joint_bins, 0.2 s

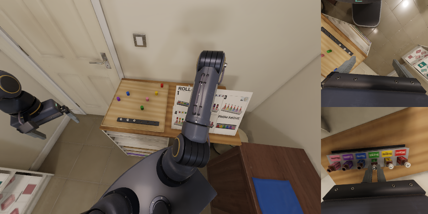R joints 40 43 -30 62 12 60 -10, 362 -670 92, 0 0 -100, 81 59 0, 13. L joints -16 13 4 95 -20 79 25, 413 167 324, 0 0 -100, 0 100 0, 110. Torso joints 587. Base. Head -35 55. Camera 30 -41 740, 47 -33 -82, -58 -82 0

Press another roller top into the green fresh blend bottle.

128 128 128 128 128 128 128 0 128 128 128 128 128 128 128 255 128 128 128 128 128 128
